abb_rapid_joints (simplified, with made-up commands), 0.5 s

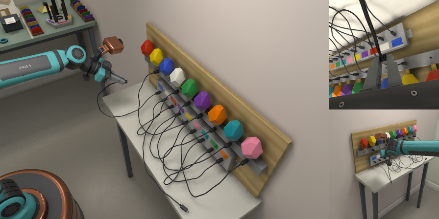R joints -34 -8 110 -45 42 61, 654 279 1024, 78 -3 -62, 4 100 0, 11. Camera 682 -624 1761, 13 68 -72, 98 -18 0
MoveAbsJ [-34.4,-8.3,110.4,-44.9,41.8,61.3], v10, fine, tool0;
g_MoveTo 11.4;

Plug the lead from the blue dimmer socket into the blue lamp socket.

MoveAbsJ [-17.9,-7.5,107.9,-0.5,27.6,0.5], v400, fine, tool0;
g_MoveTo 0.4;
